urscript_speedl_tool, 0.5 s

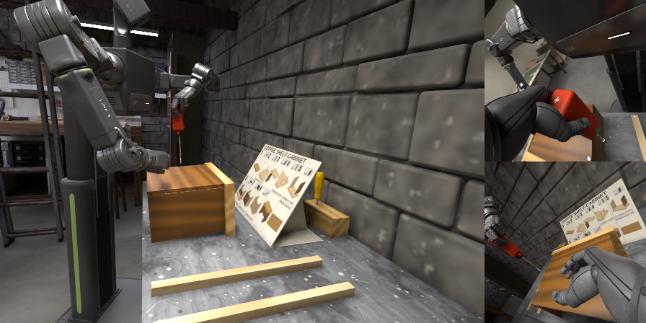R -267 158 814, -41 22 88, 91 13 39, 30, tips 12 18 104, 18 61 105, 3 61 106, -10 62 102, -23 63 92. L -248 31 1103, -5 100 3, 55 0 83, 29, tips 36 -19 102, 16 -66 105, 4 -57 103, -9 -36 47, -18 -35 42. Base. Camera 406, 1 19 98, 100 -5 0

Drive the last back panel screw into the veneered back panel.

speedl(in_tool([0.000, 0.000, 0.000, 0.00, 0.00, 0.00]), a=5) # right
rq_move(161) # right
set_thumb([0.000, 0.000, 0.000]) # right
set_index([0.000, 0.000, 0.000]) # right
set_middle([0.000, 0.000, 0.000]) # right
set_ring([0.000, 0.000, 0.000]) # right
set_little([0.000, 0.000, 0.000]) # right
speedl(in_tool([0.007, -0.171, -0.014, -0.05, 0.03, 0.47]), a=5) # left
rq_move(209) # left
set_thumb([0.000, 0.000, 0.000]) # left
set_index([0.000, 0.000, 0.000]) # left
set_middle([0.000, 0.000, 0.000]) # left
set_ring([0.000, 0.000, 0.000]) # left
set_little([0.000, 0.000, 0.000]) # left
set_base([0.000, 0.000, 0.000])
